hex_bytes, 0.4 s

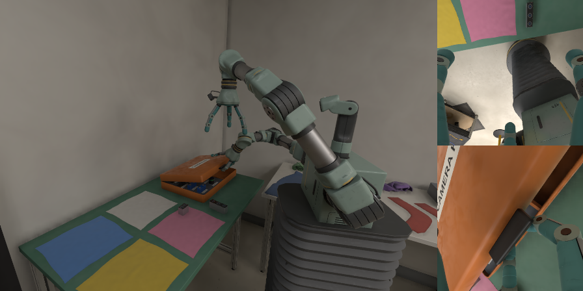R 46 480 1159, -47 84 26, 74 54 -41, 82, tips 0 -100 137, 22 10 146, -21 11 147. L 39 157 779, 0 100 0, 16 0 99, 142, tips 0 82 147, 71 -41 147, -71 -41 147. Base. Camera 622, 1 28 96, 100 -4 0

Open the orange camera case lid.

7FD6A46E07CE7FB8026ED800800800800800800800800800800800800800800800000800800800800800800800800800800800800
